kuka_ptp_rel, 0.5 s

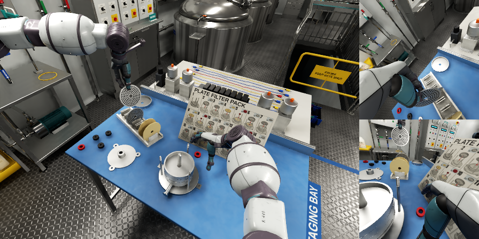R joints 113 57 -99 79 130 -57 -38, 768 -318 45, -29 23 -93, 65 76 -1, 119, tips 21 -28 143, 30 144 145, 6 144 146. L joints 142 29 -108 86 96 -98 122, 793 115 280, -13 -28 -95, -32 -90 30, 0, tips 21 -49 153, 31 -67 154, 6 -68 154. Torso joints 436. Base. Camera 243 -471 773, 65 34 -68, 48 -88 2

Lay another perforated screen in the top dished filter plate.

R: PTP_REL {A1 0.20, A2 0.06, A3 -0.01, A4 0.19, A5 -0.11, A6 0.00, A7 0.20}
L: PTP_REL {A1 -4.21, A2 -0.73, A3 9.06, A4 -0.89, A5 14.60, A6 4.76, A7 0.60}
SET_torso({t1 -0.9})
